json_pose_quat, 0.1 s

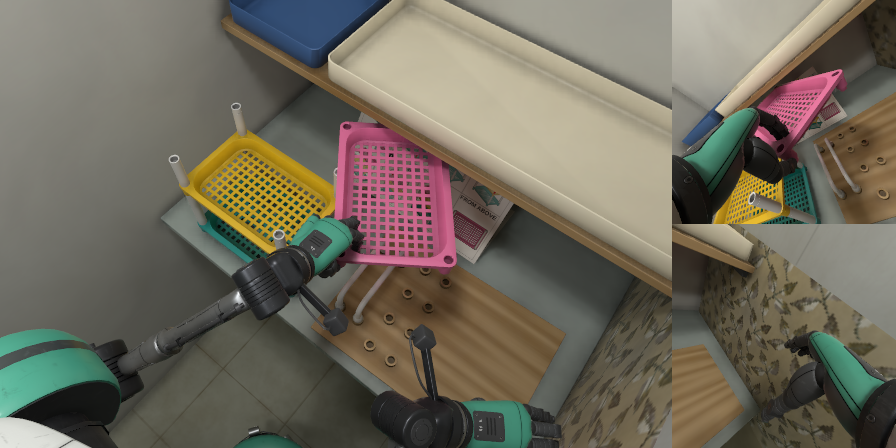R 421 -167 323, 30 -19 -94, 56 -76 33, 96, tips 15 -12 123, 21 106 124, 4 106 125, -13 107 122, -28 104 102. L 449 176 343, 32 4 -95, -94 -11 -32, 33, tips 15 -24 124, 24 -69 126, 7 -75 125, -10 -42 56, -22 -41 51. Camera 170 -72 1094, 36 34 -87, 68 -73 0
{"right": {"position": [0.421, -0.167, 0.323], "rotation": [0.139, 0.931, 0.319, 0.114], "gripper": 0.096, "thumb": [0.015, -0.012, 0.123], "index": [0.021, 0.106, 0.124], "middle": [0.004, 0.106, 0.125], "ring": [-0.013, 0.107, 0.122], "little": [-0.028, 0.104, 0.102]}, "left": {"position": [0.449, 0.176, 0.343], "rotation": [0.124, -0.737, 0.656, -0.106], "gripper": 0.033, "thumb": [0.015, -0.024, 0.124], "index": [0.024, -0.069, 0.126], "middle": [0.007, -0.075, 0.125], "ring": [-0.010, -0.042, 0.056], "little": [-0.022, -0.041, 0.051]}}

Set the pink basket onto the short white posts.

{"right": {"position": [0.424, -0.171, 0.322], "rotation": [0.139, 0.931, 0.318, 0.114]}, "left": {"position": [0.436, 0.210, 0.348], "rotation": [0.129, -0.789, 0.594, -0.084], "gripper": 0.018, "thumb": [0.019, -0.054, 0.113], "index": [0.022, -0.052, 0.120], "middle": [0.006, -0.061, 0.120], "ring": [-0.010, -0.041, 0.057], "little": [-0.021, -0.041, 0.051]}}
